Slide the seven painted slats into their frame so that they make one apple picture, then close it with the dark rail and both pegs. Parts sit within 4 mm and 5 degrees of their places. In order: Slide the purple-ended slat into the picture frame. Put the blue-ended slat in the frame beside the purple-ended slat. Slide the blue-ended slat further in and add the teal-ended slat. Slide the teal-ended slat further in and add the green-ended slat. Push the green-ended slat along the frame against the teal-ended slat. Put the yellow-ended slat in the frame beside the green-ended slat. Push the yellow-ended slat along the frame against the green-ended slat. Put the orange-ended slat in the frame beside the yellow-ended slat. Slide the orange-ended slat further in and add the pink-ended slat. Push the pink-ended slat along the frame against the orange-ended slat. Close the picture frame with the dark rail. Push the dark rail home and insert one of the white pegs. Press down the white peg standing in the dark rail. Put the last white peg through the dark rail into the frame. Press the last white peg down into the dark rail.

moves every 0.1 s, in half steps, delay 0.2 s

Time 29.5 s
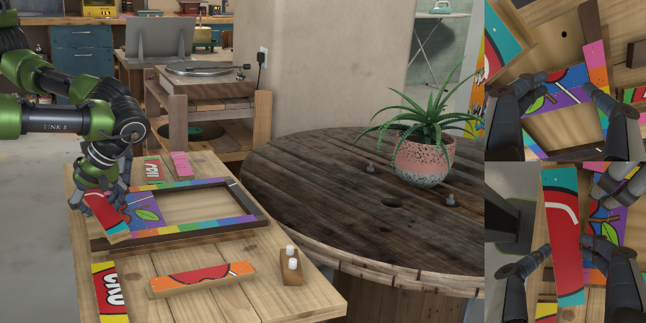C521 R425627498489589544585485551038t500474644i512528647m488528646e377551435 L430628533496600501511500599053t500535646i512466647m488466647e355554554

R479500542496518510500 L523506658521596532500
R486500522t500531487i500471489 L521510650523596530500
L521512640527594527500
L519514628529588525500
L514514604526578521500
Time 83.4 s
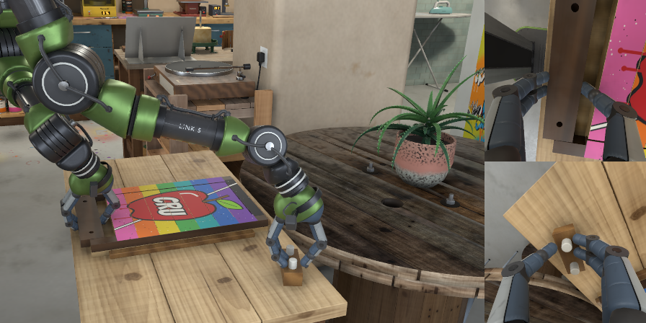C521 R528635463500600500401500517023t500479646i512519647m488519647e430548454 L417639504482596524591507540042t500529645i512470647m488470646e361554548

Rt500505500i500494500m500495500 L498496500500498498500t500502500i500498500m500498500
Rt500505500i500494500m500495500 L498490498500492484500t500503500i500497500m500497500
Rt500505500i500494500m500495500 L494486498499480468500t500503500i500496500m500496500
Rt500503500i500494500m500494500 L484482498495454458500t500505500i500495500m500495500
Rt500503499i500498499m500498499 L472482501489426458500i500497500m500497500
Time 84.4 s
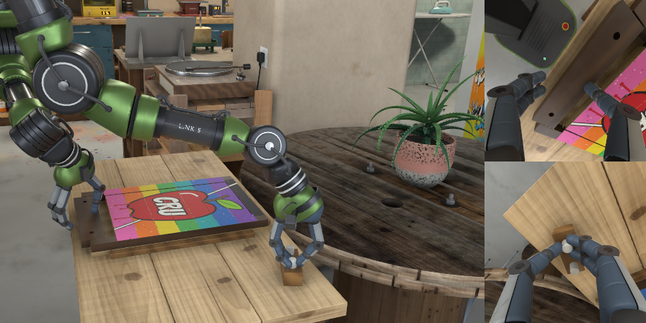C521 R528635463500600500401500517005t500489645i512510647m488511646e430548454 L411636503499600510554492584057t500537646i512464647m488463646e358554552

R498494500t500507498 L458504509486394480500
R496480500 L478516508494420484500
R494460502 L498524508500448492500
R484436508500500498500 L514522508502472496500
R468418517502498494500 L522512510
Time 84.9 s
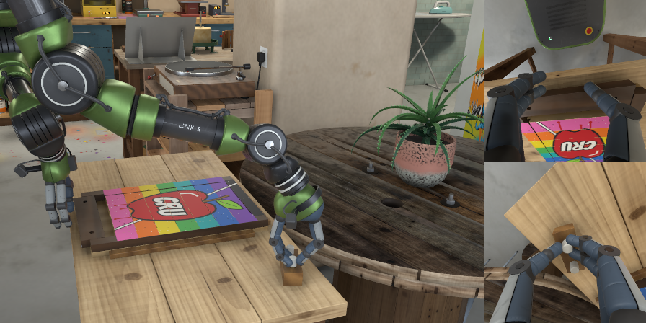C521 R528633463500600500401500517005t500489645i512510646m488511646e430549454 L404637505510600500485501599057t500537646i512464647m488463646e356554556

R431428539506498488500 L522504510
R391448560508496482500 L522500512
R360472577512494478500 L522500510500500500500
R344486585513492476500 L520500510
R338494589513490476500 L514500508
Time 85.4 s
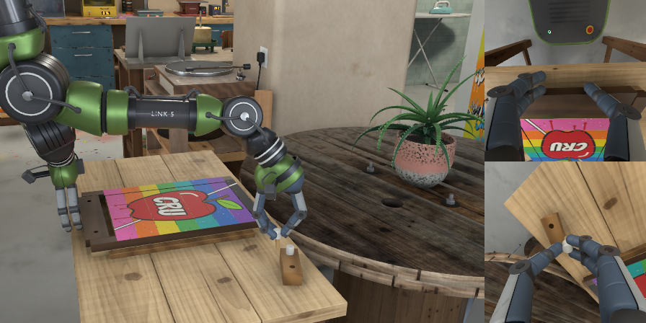C521 R517621469507600503401506516005t500489645i512510646m488511646e415552453 L408639506510599502477500597057t500537646i512464647m488463646e357554553

R338498589514488478500 L508496504
R342498589512484482500 L500480500500506500500
R346500585510482488500 L494460502498514498500
R350500583508482494500 L485440526498526496500
R354502581506482498500 L479432556498534492500
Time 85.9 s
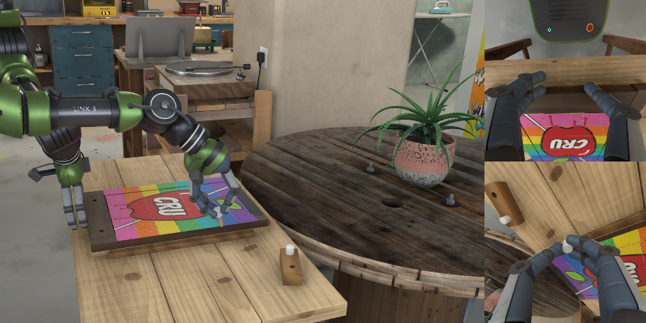C521 R487620487521597512403520509005t500489645i512510646m488511646e385553443 L410638507510599502478500598057t500537646i512464647m488463646e358554552

R358504581502484502500 L476440599500540488500
R364504581498484504500 L477456631502544484500
R368506579496488508500 L477468653504550480500
R370506577494492510500 L477474663507552476500
R372506575490494514500 L477476665513554474500
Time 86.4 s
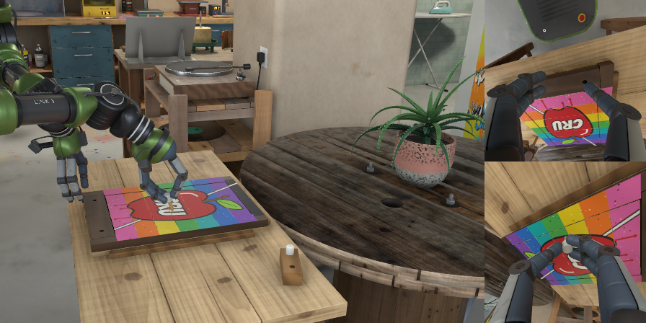C521 R459620502521597516402521499005t500489645i512510646m488511646e380550427 L407627522516599498502502600057t500537646i512464647m488463646e345552567

R372508575488496516500 L477478665519552474500
R374508575486494518500 L475478663531548473500
R374508575484494520500 L475478659541542475500
R377506571484492520500 L475480649550534481500
R385506566484492518500 L479482634554526487500
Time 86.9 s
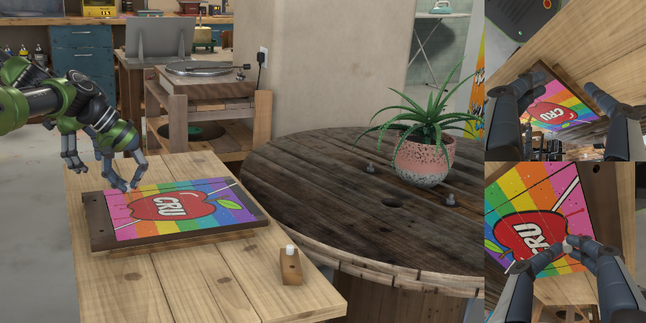C521 R434622517512599510401513494005t500489645i512510646m488511646e392551426 L404622555532595500535488593057t500537646i512464647m488463646e317539582

R403506556486492516500 L482486610552522495500
R425504544488492514500 L486490584546520499500
R453502527 L491494552532516501500
hold
L496500510
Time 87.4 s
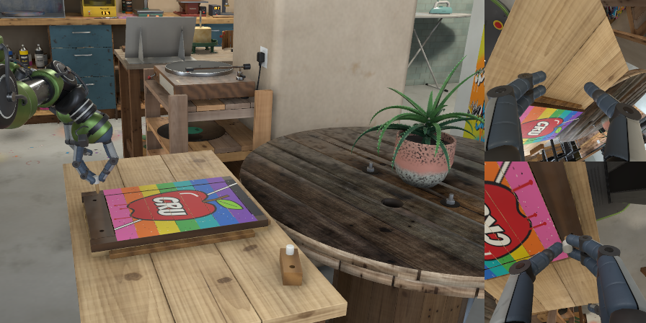C521 R414623529502600501401502488005t500489645i512510646m488511646e398554440 L400619579540589524549457576057t500537646i512464647m488463646e297532560

hold
hold
R500500500
hold
hold
R502502498 L502500498
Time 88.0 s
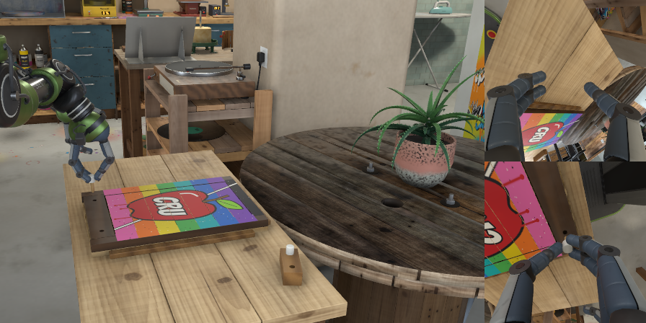C521 R412623530500600500401500487005t500489645i512510646m488511646e398554442 L400619581540587527551454572057t500537646i512464647m488463646e296531550

hold
hold
R502500498
hold
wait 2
R504514498498500502500
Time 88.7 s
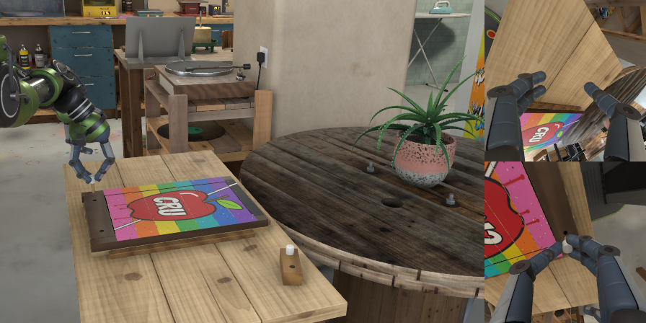C521 R413623530500600500401500487005t500489645i512510646m488511646e398554442 L400619581540587527551454572057t500537646i512464647m488463646e296531551

R506526498496500504500
R506532498
R502530500
R500526500
R500528498
R498528498
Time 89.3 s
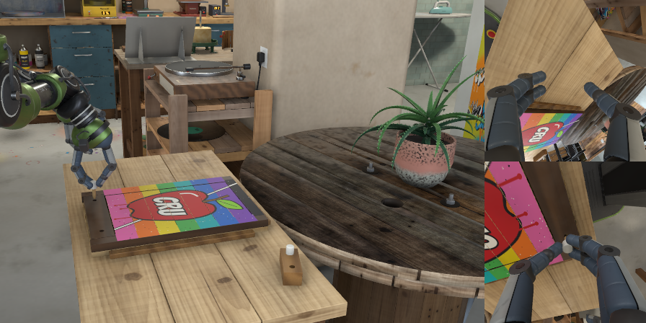C521 R413627529498600498401498487005t500489645i512510646m488511646e398554444 L400619581540587527551454572057t500537646i512464647m488463646e296531551

R498528498
R498528498
R500526498
R500518498
hold
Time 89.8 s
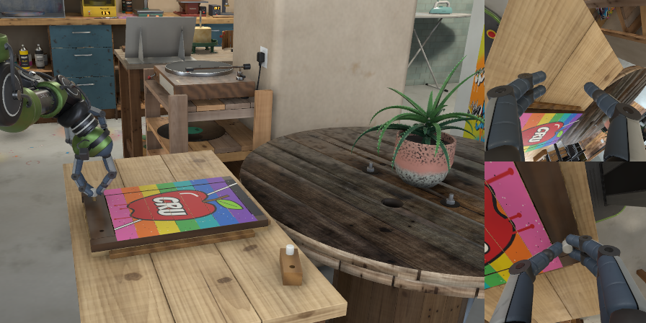C521 R413632529498600498401498487005t500489645i512510646m488511646e398554445 L400619581540587527551454572057t500537646i512464647m488463646e296531551

hold
hold
hold
R500498498t500504498i500497499m500497499
R500494500t500501500i500499500m500499500
R500486500t500498500i500502500m500501500
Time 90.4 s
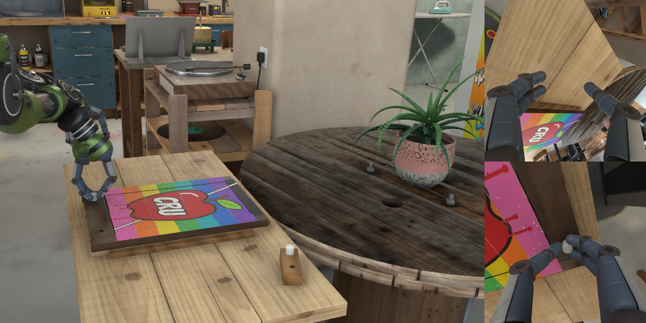C521 R413635529498600498401498487005t500489645i512510646m488511646e398554445 L400619581540587527551454572057t500537646i512464647m488463646e296531551

R498478500t500497500i500503500m500503500
R494472498502500498500t500496500i500504500m500504500
R486472496504500496500t500493500i500508500m500507500
R474480495m500505500
R464492493i500505500
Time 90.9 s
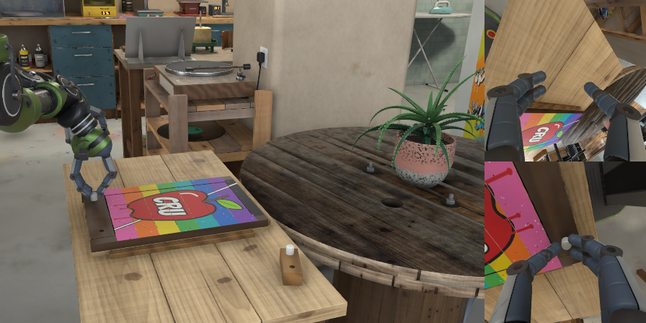C521 R413631529498600499401498487012t500485645i512513647m488515646e398554445 L400619581540587527551454572057t500537646i512464647m488463646e296531551

R470504495
R480512496
R492514498
R498514500
hold
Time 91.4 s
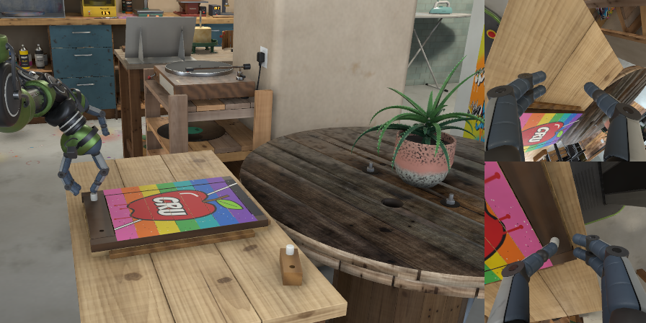C521 R407631528500600500401500487022t500480645i512519647m488519646e399554443 L400619581540587527551454572057t500537646i512464647m488463646e296531551

hold
hold
Rt500498501
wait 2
R502488496500498502500
R510470494502496502500t500497501
R542458479502500498500t500498501
R579454462502506496500t500500501
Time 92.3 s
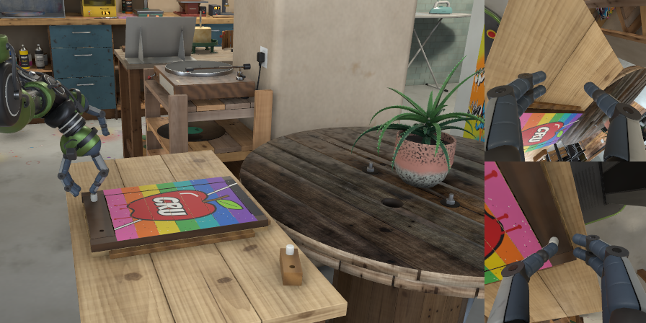C521 R407631529500600500401500487022t500480645i512519647m488519646e399554443 L400619581540587527551454572057t500537646i512464647m488463646e296531551

R617466444502514492500t500501500
R641476433502520490500
R654484425502524488500
R658488423502524488500
R660488423504524488500
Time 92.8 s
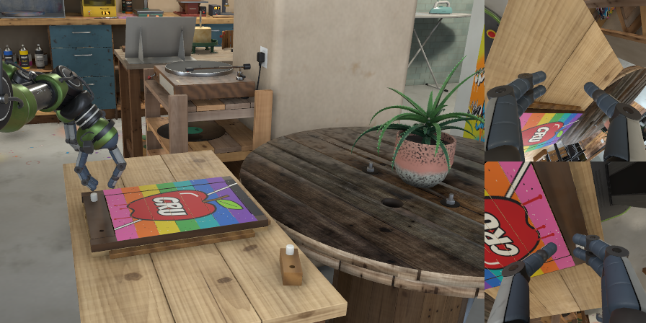C521 R423624522503600502400503492023t500479646i512519647m488519646e397553435 L400619581540587527551454572057t500537646i512464647m488463646e296531551

R660490421504522488500
R660490423504522486500
R658492423502518486500
R654494427502516486500
R651496429502512486500
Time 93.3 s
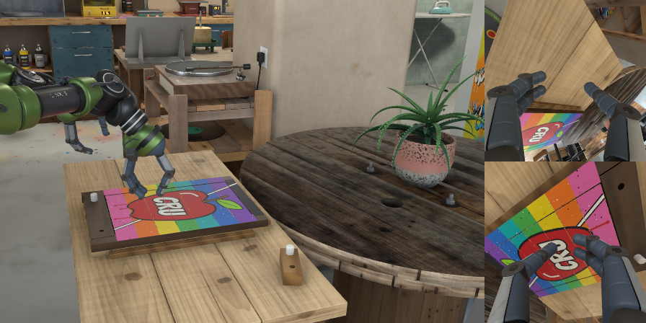C521 R454622507509600503401509508023t500479646i512519647m488519646e389552433 L400619581540587527551454572057t500537646i512464647m488463646e296531551

R645500431502510486500
R641502433502506486500
R635506435502504486500
R631506437502502488500
R629508437502502488500
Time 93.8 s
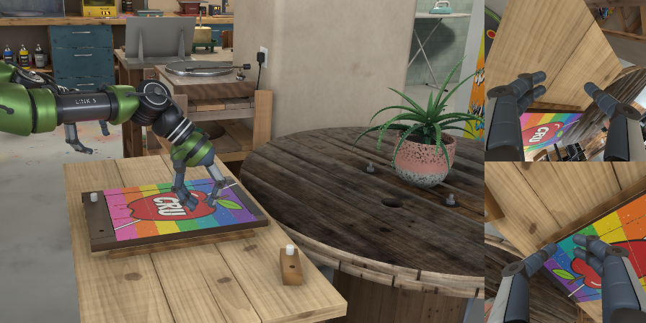C521 R483621493518598503403517516023t500479646i512519647m488519646e389553443 L400619581540587527551454572057t500537646i512464647m488463646e296531551

R629510439502502488500
R627510439502502488500
R621508441502502490500
R601506450502502492500
R579504460502500492500
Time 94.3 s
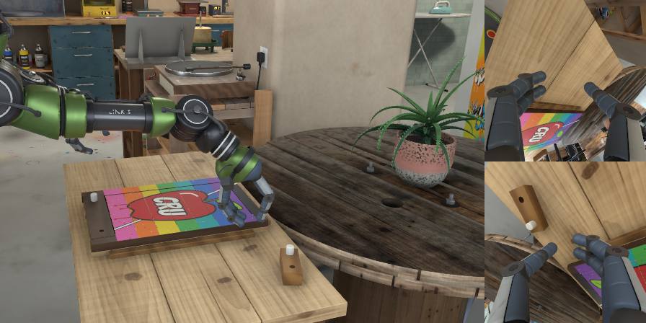C521 R509623482525597505404524518023t500479646i512519647m488519646e400554450 L400619581540587527551454572057t500537646i512464647m488463646e296531551

R549502475
hold
hold
hold
hold
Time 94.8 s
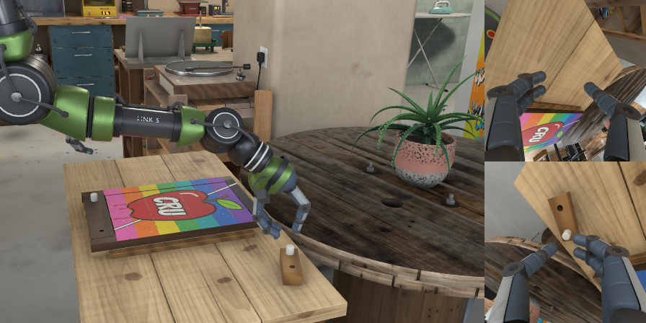C521 R524624474529596506406527518023t500479646i512519647m488519646e410553453 L400619581540587527551454572057t500537646i512464647m488463646e296531551

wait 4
R496498500
hold
hold
hold
R506508500498500512500
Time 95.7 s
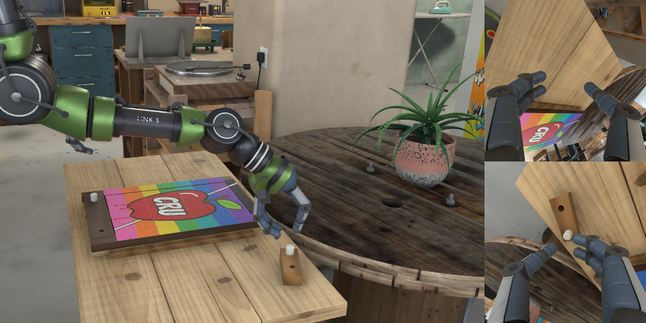C521 R524624474529595506406528518023t500479646i512519647m488519646e410553453 L400619581540587527551454572057t500537646i512464647m488463646e296531551

R512516502497502524500
R520526504493500540500
R524534505491500548500
R520536506491498542500
R512534504495500530500
R502532502
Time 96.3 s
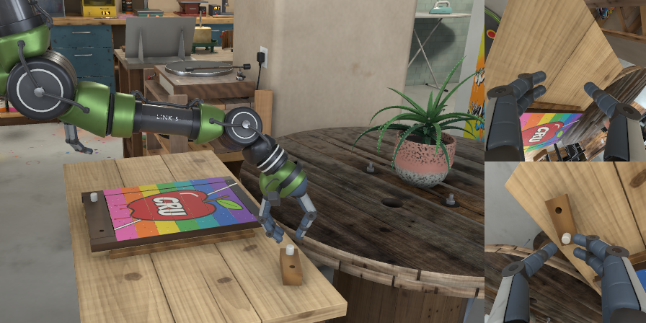C521 R526628475513599503402512518023t500479646i512519647m488519646e421551456 L400619581540587527551454572057t500537646i512464647m488463646e296531551

R498528500
R496520500
hold
hold
hold
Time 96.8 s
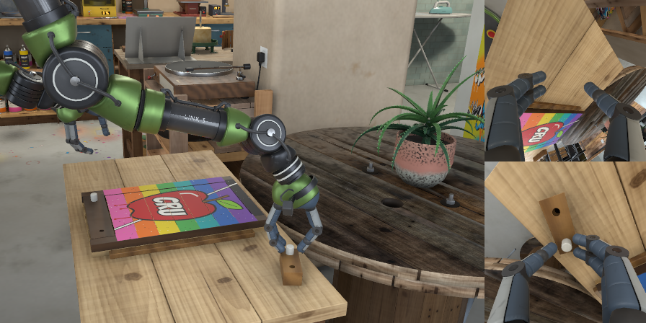C521 R527634475500600500402500518023t500479646i512519647m488519646e432547458 L400619581540587527551454572057t500537646i512464647m488463646e296531551

hold
hold
Rt500505500i500496500m500496500
Rt500506500i500495500
Ri500495500m500496500
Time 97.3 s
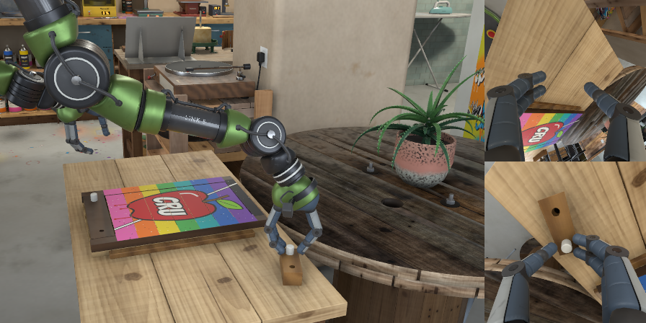C521 R527635475500600500402500518023t500479646i512519647m488519646e432547458 L400619581540587527551454572057t500537646i512464647m488463646e296531551

Rt500506500i500495500m500495500
Rt500506500i500495500m500495500
Rt500506500i500495500
Rt500501500i500497500m500499500
Rt500504498i500497499m500498499
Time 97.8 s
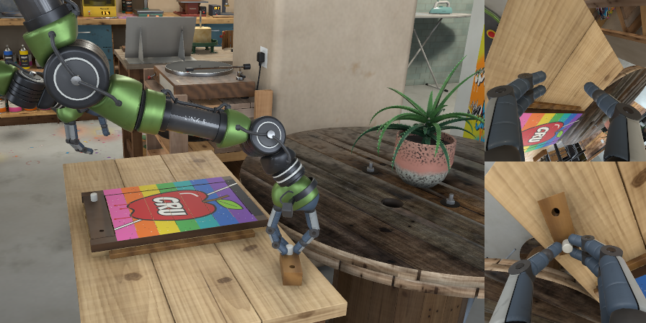C521 R527635475500600500402500518008t500488646i512513647m488513647e432547458 L400619581540587527551454572057t500537646i512464647m488463646e296531551

Rt500507497i500495498m500495498
Rt500510495i500493496m500493497
R500496498t500509496i500494497
R500478498i500493497m500492497
R496458500
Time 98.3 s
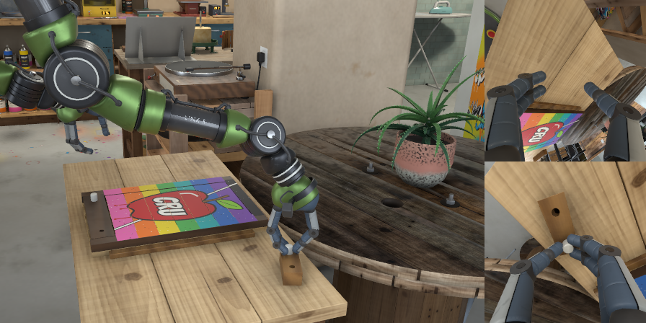C521 R527635475500600500402500518005t500490645i512511646m488513646e432547458 L400619581540587527551454572057t500537646i512464647m488463646e296531551

R478432502502500496500
R454418507504500490500
R406428514508502482500
R362450521511504474500
R329474526513504472500
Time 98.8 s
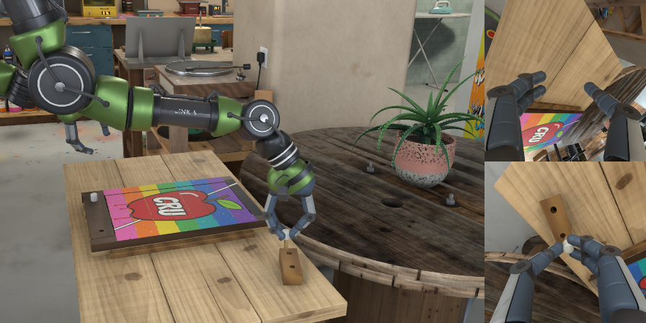C521 R524625476503600501402502518005t500490645i512511646m488512646e426550457 L400619581540587527551454572057t500537646i512464647m488463646e296531551

R315488526513502472500
R315494528511500476500
R319498526508498484500
R325502528
R331504526502496498500
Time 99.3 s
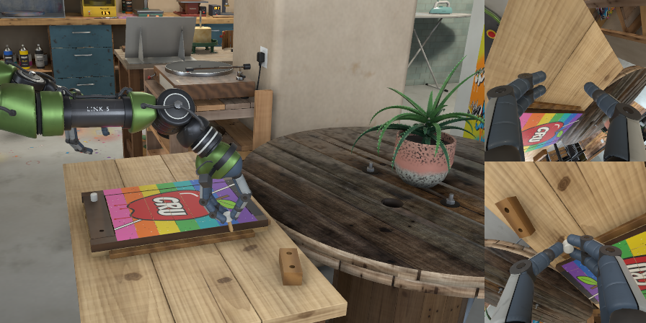C521 R492620481520598508404518520005t500490645i512511646m488512646e390554446 L400619581540587527551454572057t500537646i512464647m488463646e296531551

R337506525500498506500
R342508525496498510500
R347508525494500518500
R350510525490500522500
R354510523489500526500
